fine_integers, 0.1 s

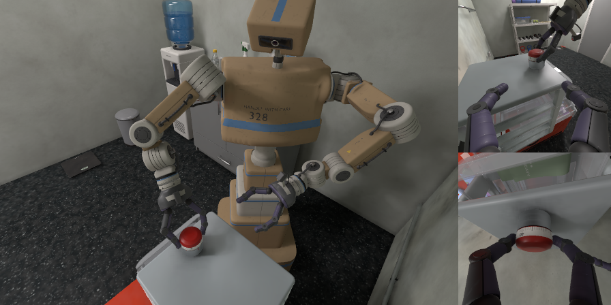R 528 -287 952, 54 35 -77, -55 83 -1, 55, tips 0 -37 146, 0 35 146. L 463 -120 967, 41 -87 -29, -91 -42 0, 92, tips 0 55 146, 0 -54 147. Camera 853 -189 1502, -79 1 -62, 1 100 1
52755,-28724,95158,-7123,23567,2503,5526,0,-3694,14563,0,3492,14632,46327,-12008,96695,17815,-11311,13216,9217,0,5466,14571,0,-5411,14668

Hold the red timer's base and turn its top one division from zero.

52701,-28692,95104,-7117,23561,2500,5880,0,-3994,14563,0,3792,14632,46129,-11356,96953,17812,-11304,13236,9249,0,5484,14569,0,-5467,14660
